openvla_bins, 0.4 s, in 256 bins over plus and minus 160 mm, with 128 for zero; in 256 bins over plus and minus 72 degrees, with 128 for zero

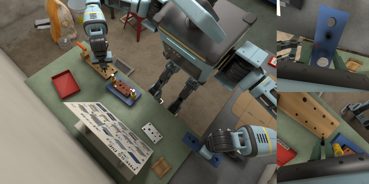R -204 -144 997, -4 44 90, 99 -12 10, 12. L 312 283 827, -5 45 89, -63 68 -38, 56. Base. Camera 938, 4 -44 -89

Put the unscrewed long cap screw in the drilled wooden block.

128 134 142 128 128 128 19 128 128 128 128 128 128 106 128 128 128
